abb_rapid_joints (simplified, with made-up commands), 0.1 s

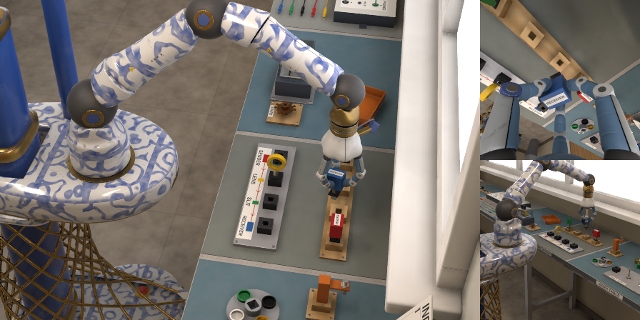R joints -20 46 -30 77 23 63 63, 617 16 135, 1 -1 -100, 25 -97 1, 25, tips 0 -22 144, 16 9 143, -18 10 144. Torso joints 528. Base. Camera 627 -1306 1404, -13 72 -68, 98 18 0
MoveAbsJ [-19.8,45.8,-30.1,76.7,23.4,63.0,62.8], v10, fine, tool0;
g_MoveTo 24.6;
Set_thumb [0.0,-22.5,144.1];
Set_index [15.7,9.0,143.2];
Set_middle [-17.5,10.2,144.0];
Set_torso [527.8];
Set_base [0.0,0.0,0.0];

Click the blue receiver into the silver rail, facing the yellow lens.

MoveAbsJ [-22.2,44.5,-33.9,81.3,26.4,61.8,68.4], v200, fine, tool0;
g_MoveTo 9.6;
Set_thumb [0.0,7.5,126.2];
Set_index [-16.7,-9.8,117.3];
Set_middle [16.8,-12.3,115.0];
Set_torso [529.3];
Set_base [0.0,0.1,0.0];
